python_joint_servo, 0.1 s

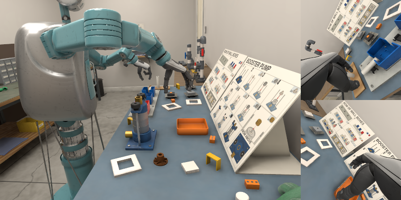R joints 111 61 -110 120 55 -62 69, 517 -262 153, 0 0 -100, 100 0 0, 85, tips 15 -3 124, 21 97 125, 4 96 125. L joints 38 53 -37 130 27 -84 34, 481 266 103, 12 23 -97, -97 24 -7, 18, tips 15 -24 124, 15 -70 126, 6 -43 74. Torso joints 276. Base. Camera 241 -1037 382, 19 93 -31, 97 -22 -7
right.servo_j([1.934, 1.073, -1.916, 2.093, 0.967, -1.080, 1.209])
right.gripper.move(0.085)
right.move_thumb(0.015, -0.003, 0.124)
right.move_index(0.021, 0.097, 0.125)
right.move_middle(0.004, 0.096, 0.125)
left.servo_j([0.658, 0.925, -0.652, 2.268, 0.470, -1.469, 0.596])
left.gripper.move(0.018)
left.move_thumb(0.015, -0.024, 0.124)
left.move_index(0.015, -0.070, 0.126)
left.move_middle(0.006, -0.043, 0.074)
torso.move(0.276)
base.move(0.000, 0.000, 0.000)

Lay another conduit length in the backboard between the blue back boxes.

right.servo_j([1.934, 1.073, -1.916, 2.093, 0.967, -1.081, 1.210])
right.move_middle(0.004, 0.097, 0.125)
left.servo_j([0.508, 1.083, -0.495, 2.269, 0.630, -1.257, 0.674])
left.move_thumb(0.015, -0.023, 0.124)
